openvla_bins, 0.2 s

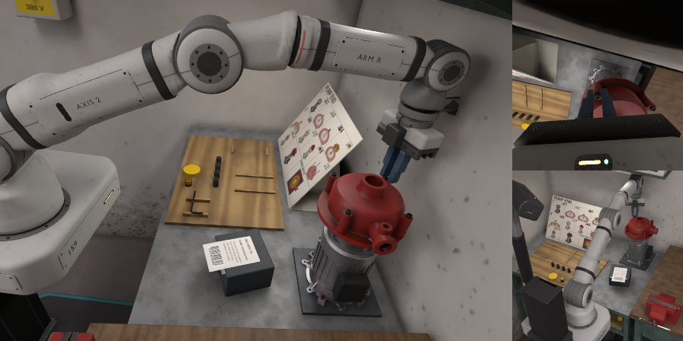R 277 7 642, -11 81 58, 35 57 -74, 13. Base. Camera 637, 11 -81 -58

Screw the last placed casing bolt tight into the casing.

128 128 128 130 110 115 30 128 128 128
